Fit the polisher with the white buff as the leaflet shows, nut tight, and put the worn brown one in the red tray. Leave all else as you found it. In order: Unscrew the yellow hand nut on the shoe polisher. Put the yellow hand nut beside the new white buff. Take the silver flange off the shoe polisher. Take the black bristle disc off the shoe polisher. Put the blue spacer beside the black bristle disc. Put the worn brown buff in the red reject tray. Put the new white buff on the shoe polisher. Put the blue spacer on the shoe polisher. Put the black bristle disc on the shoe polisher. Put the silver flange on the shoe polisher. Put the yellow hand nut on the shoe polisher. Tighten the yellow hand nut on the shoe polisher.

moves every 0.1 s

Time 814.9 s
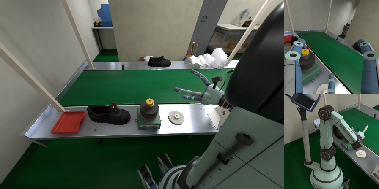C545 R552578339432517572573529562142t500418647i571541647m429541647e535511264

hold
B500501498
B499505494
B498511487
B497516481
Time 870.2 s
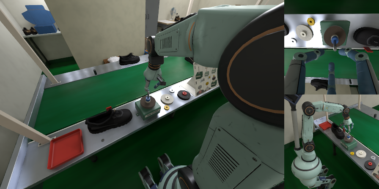C545 R511598360496599513400496501044t500470646i526515646m474515646e537512269

R491549498482500496500
R499547501489500497500
R500541501
R500527499
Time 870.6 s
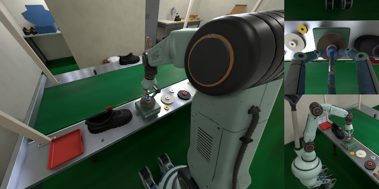C545 R510617359500600500400500501044t500470646i526515646m474515646e533517284

R500515499
R501506500
hold
hold
R500500500
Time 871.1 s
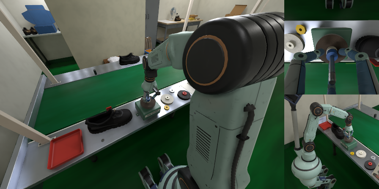C545 R511619359500600500400500501044t500470646i526515646m474515646e532517285

Rt500504500i497498500m504498500
R500502500
R500504501m504498500
R500504501t500504500i497498500m504498500
R500503500i497499500m504498500
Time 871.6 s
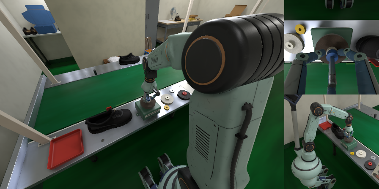C545 R511621359500600500400500501035t500474646i523513646m478512646e532518286

Rt500504500i497499500m504498500
R500501500t500504500i497499500m504498500
Ri497498501m501499500
Rt500504501i497498501m499500500
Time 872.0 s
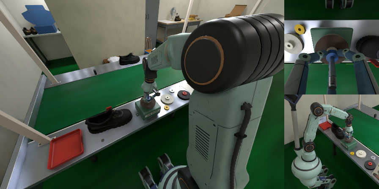C545 R511621359500600500400500501028t500479646i520512647m481511647e532518286

Rt500501500i498499499m503498499
Rt500505498i492495496m510494496
Rt500506497i491495495m511494495
R500499500t500507496i490494495m511494495
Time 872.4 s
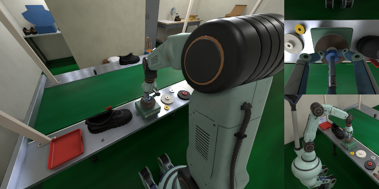C545 R511621359500600500400500501026t500480646i520511646m483510646e532518286

R500491499i489494495m511494495
R500481499t500507497
R500467500m512494495
R500457500t500508497i489494495
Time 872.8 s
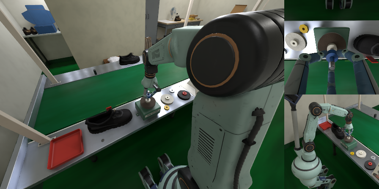C545 R511610359500600500400500501025t500480646i519511646m483509646e533516283

R500451500m512495494
R502448500501500500500i488494494m513494494
R510450502507500502500t500509496
R520456504513500504500t500510496i486493493m514493493
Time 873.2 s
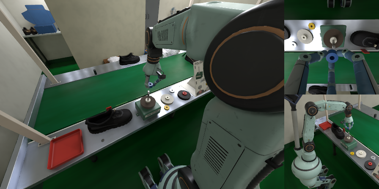C545 R514589360498600508400498501025t500480646i519511646m483509646e536513274

R533477507517500503500t500511495
R543498511518500502500i485492493m515493493
R547516513518500500500i485492492m515492492
R545526512519501498500
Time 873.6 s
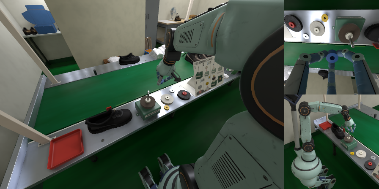C545 R531590366495594533400494500025t500480646i519511646m483509646e539511262

R542532511519502497500
R541534510518502496500
R541535510514502495500
R541535510510502494500
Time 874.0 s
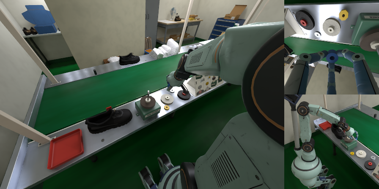C545 R548603371500584554400499501025t500480646i519511646m483509646e538511260

R541535511502502494500
R541536511494502495500
R540537513488501496500
R537538512484501498500
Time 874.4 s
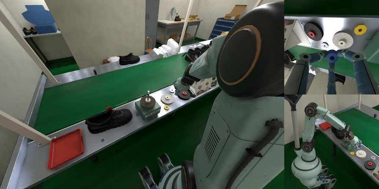C545 R566619376506589544400505502025t500480646i519511646m483509646e540514276

R534540511483501499500
R530543510482501500500
R524546509482501502500
R518548507483500503500
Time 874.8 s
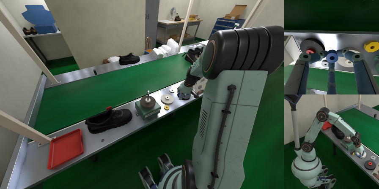C545 R578638379504598518400504502025t500480646i519511646m483509646e549523300

R510544504483500503500
R504536502484500504500
R501525501490500502500m515493492
R500516501
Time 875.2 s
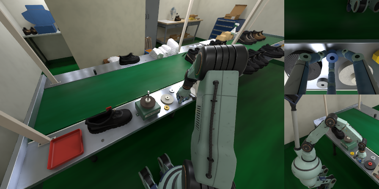C545 R579652379500600499400500501025t500480646i519511646m483509646e554536315

R499507500
R499501500501500500500
hold
R500501500
Rt500508496i488494494m511495495
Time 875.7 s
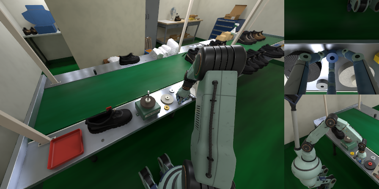C545 R579652379500600500400500501025t500480645i520511646m484510646e555536316

R500500500t500503499i496498499m504498499
R500498500t500499500i501500500m499500500
R500494500t500497500i503501500m497501500
R499487500501500500500t500495500i504502500m496502500
R496475498507500499500t500490500i508505500m490506500
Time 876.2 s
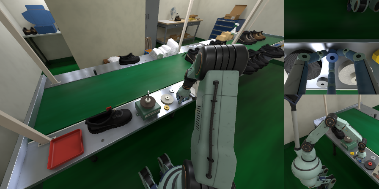C545 R579650379500600501400500501031t500477646i523512646m481511646e554535314

R490463495514500497500t500491501i506504501
R480458492517500496500i503503501m494504501
R471458490518500497500m498501500
R465462488518500499500
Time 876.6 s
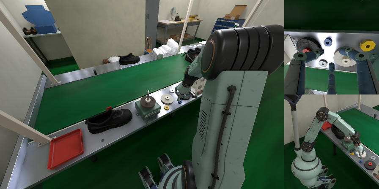C545 R571633377505597524400505502047t500469647i528516647m473516647e546521296

R461465487518500500500
R460468486516499502500
R460468487513499503500
R460468488507499504500
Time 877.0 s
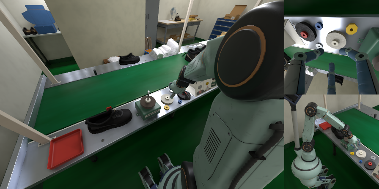C545 R554618372503588547400503502047t500468647i528516647m473515646e539513273

R458467488501498505500
R458467489494498506500
R458467490488498505500
R458468491484499503500
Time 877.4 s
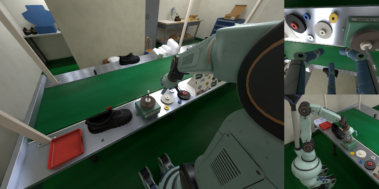C545 R538606367497590544400496501047t500468647i528516647m473515646e538511262

R458469490481499502500
R456473489480499501500
R455483489480499499500
R463508492481499497500
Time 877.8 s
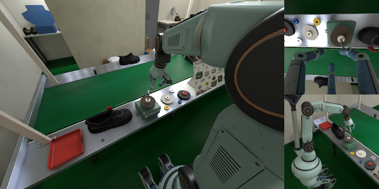C545 R517593361497599516400496501047t500468647i527516647m473515646e538512269

R473533495483500496500
R486548498489500498500
R496551499
R500547499
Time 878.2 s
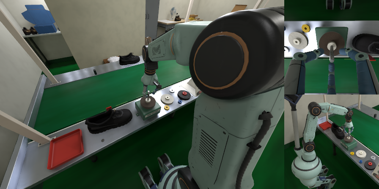C545 R510611359500600500400500501047t500468647i527516647m473515646e533516282

R500539500500500500500
R500526501
R501515500
R501506499
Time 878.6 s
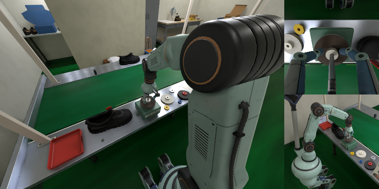C545 R510622359500600500400500501047t500468647i527516647m473515646e532518287

hold
hold
R500502500t500505500i495497500m504498500
R500504500
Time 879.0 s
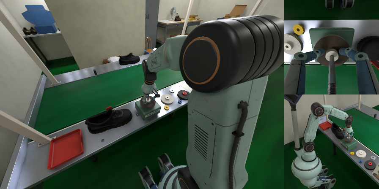C545 R510624359500600500400500501043t500471647i526515647m475515646e532518287

R500505500t500505500i495497500
R500504500t500505500i495497499m504498500
Rt500505500i495497500m504498500
Rt500505500
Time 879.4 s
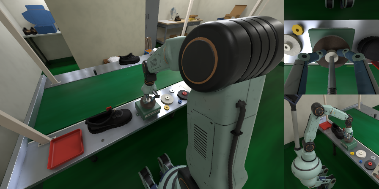C545 R510625359500600500400500501032t500477647i520512647m478513647e532519288

Rt500505500i501500500m499500500
Rt500503498i496498498m504497498
Rt500508496i489494495m511494495
R499500501t500512494i483490491m517490492
R500491501
R500480500i484491492
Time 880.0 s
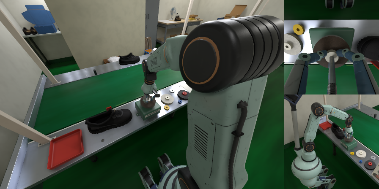C545 R511623359500600500400500501029t500478646i520511646m480511646e532518287

R500465500m515492493
R500454500
R500447500
R500445500501500501500
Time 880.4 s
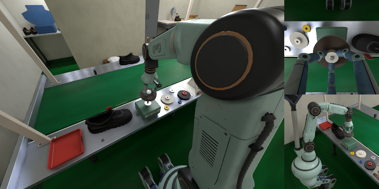C545 R510602359500600501400500501029t500478646i520511646m480512646e534516280

R498444498506500503500
R494446496513500505500
R485449490516500506500
R476456483516500508500
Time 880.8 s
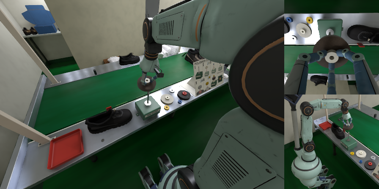C545 R506580357493598519400492501029t500478646i520511646m480512646e538511266

R466469478515500510500
R458482474515499512500
R455494472513499513500
R454502472511499515500
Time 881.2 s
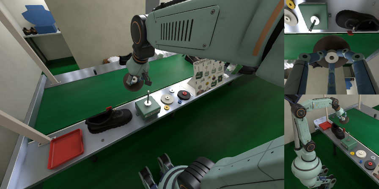C545 R487574346476589539403475497029t500478646i520511646m480512646e548510250

R454508472509498516500
R453511472507497515500
R454512472503497513500
R453513472499497512500
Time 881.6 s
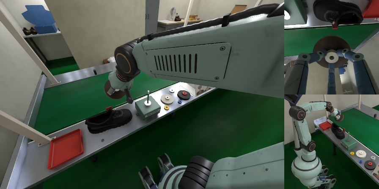C545 R467578335458578546410457491029t500478646i520511646m480512646e556510249

R453513473497496510500
R453514473496496508500
R453513473495497507500
R453513473494497507500
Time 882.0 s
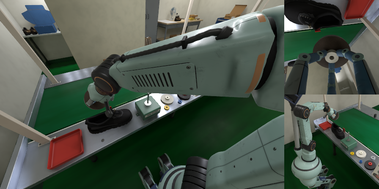C545 R446583323447575539416446490029t500478646i520511646m480512646e553510257

R452513473494496506500
R453514474494496504500
R453515474492497500500
R452516473490497496500
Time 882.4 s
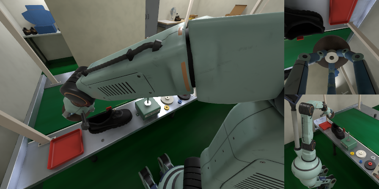C545 R429587313443576531419442491029t500478646i520511646m480512646e541511265

R452518474489498492500
R453521475489498489500
R456525476490498487500
R458529477491499486500
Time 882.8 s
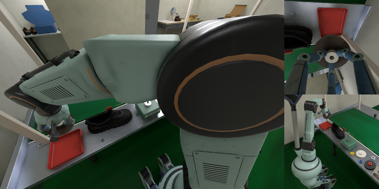C545 R407598301458589515409458498029t500478646i520511646m480512646e517517271

R462534480492499485500
R466539483492499484500i483493492m515492493
R472545486493499483500
R479549489495500484500
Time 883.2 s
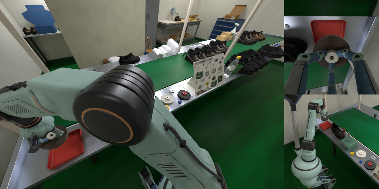C545 R395613294479598506402479501029t500478646i519511646m480512646e491532274

R486552493495500484500
R493550497495500484500
R497539500497500490500
R499526500
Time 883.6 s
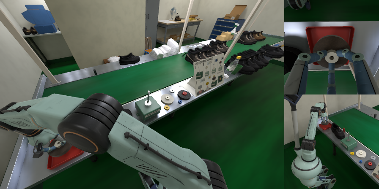C545 R392635292501600499400501502029t500478646i519511646m480512646e474550275

R501512500
hold
hold
hold
R500507500
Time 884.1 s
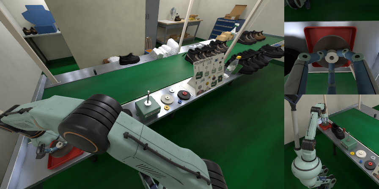C545 R392637292500600500400500502029t500478646i519511646m480512646e473551276

R500514500
R500518500
R500518500
R500515500
